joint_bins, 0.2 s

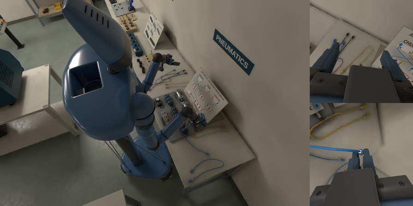R joints -10 -5 132 -18 -94 -75, 485 -216 1020, 57 -22 -80, 79 -14 60, 12. L joints 20 5 140 0 -95 0, 504 371 1137, 72 26 -64, 34 -94 0, 94. Torso joints 736. Base. Camera 58 -660 2134, 12 56 -82, 94 -34 -10

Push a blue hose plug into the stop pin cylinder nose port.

128 131 129 145 122 168 0 128 128 128 128 128 128 255 128 128 128 128
